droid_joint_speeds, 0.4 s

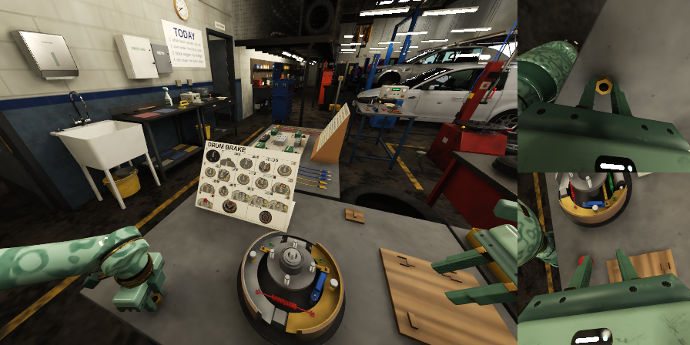R joints 122 105 -105 131 -92 91 -70, 325 -341 1069, 20 53 -82, 94 -35 0, 44. L joints 86 63 -103 122 -133 87 -52, 379 275 875, 1 0 -100, 100 0 1, 26. Torso joints 334. Base. Head 0 31. Camera 158 0 1394, 86 0 -51, 0 -100 0

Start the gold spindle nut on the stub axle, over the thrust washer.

[0.00, 0.00, 0.00, 0.00, 0.00, 0.00, -0.01, 0.60, 0.13, -0.05, 0.08, 0.09, 0.06, 0.20, 0.12, 0.84, 0.000, 0.000, 0.000, 0.000, 0.00, 0.00]
